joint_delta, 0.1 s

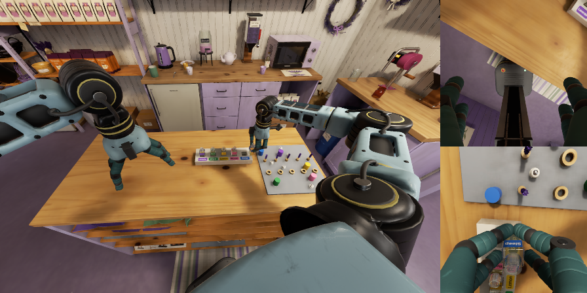R joints 62 81 -74 94 -95 79 39, 425 -454 115, -1 0 -100, -90 43 1, 0, tips 19 -7 130, 19 7 130, -19 20 131, -19 -21 131. L joints 104 18 -86 96 -76 97 -10, 409 8 313, 0 0 -100, 0 -100 0, 112, tips 19 66 131, 19 -66 131, -19 -66 131, -19 66 131. Torso joints 834. Head -33 47. Camera 112 -37 637, 57 -37 -73, -54 -84 0

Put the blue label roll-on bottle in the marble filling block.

R505423505427475506550500t500501500i500498499m500495499r500505499 L500500500501501500501500
